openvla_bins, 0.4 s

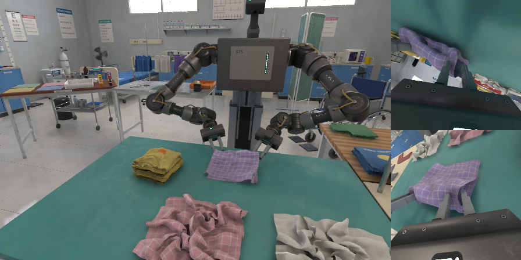R 104 90 985, 22 79 -57, -96 27 0, 26. L 269 106 942, -61 70 -36, 77 45 -45, 26. Base. Camera 1277, 0 -93 -37

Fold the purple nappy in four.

126 122 134 134 129 127 59 133 124 132 134 129 127 61 128 128 128
